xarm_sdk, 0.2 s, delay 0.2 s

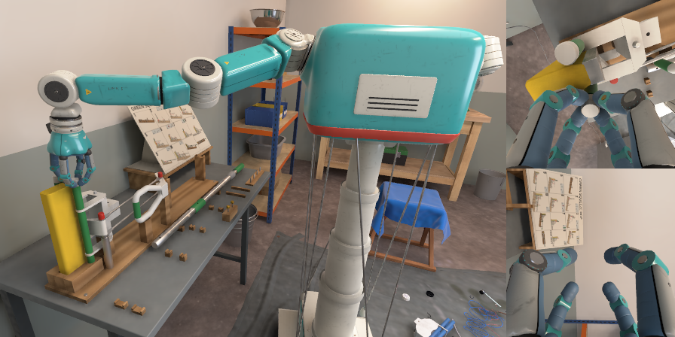R 309 124 434, 3 100 -2, 71 0 70, 42, tips 0 -28 123, 28 0 123, 0 28 123, -28 0 123. L -337 758 285, 3 8 -100, 98 20 4, 10, tips 0 12 121, 12 0 122, 0 -11 122, -11 0 122. Base. Camera -920 295 584, 93 7 -37, 9 -99 4
right.set_servo_cartesian([308.9, 123.9, 434.1, 92.0, -45.2, 176.9])
right.set_gripper_position(283)
right.move_thumb(0.0, -27.7, 123.4)
right.move_index(27.6, 0.0, 123.4)
right.move_middle(0.0, 27.6, 122.6)
right.move_ring(-28.1, 0.0, 123.2)
left.set_servo_cartesian([-336.8, 757.5, 284.8, 177.6, -4.0, 102.0])
left.set_gripper_position(65)
left.move_thumb(0.0, 11.8, 121.4)
left.move_index(12.1, 0.0, 121.9)
left.move_middle(0.0, -11.1, 121.5)
left.move_ring(-11.0, 0.0, 121.6)
base.move(0.0, 0.0, 0.0)

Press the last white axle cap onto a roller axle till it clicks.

right.set_servo_cartesian([308.9, 124.0, 433.8, 92.0, -45.2, 176.9])
right.set_gripper_position(284)
right.move_thumb(0.0, -27.5, 122.7)
right.move_index(27.4, 0.0, 123.4)
right.move_middle(0.0, 27.4, 122.6)
right.move_ring(-28.3, 0.0, 123.3)
left.set_servo_cartesian([-336.5, 757.6, 284.6, 177.5, -4.1, 102.0])
left.set_gripper_position(63)
left.move_thumb(0.0, 13.7, 121.7)
left.move_index(13.9, 0.0, 122.2)
left.move_middle(0.0, -12.9, 121.7)
left.move_ring(-12.7, 0.0, 121.7)
base.move(0.0, -0.1, 0.0)
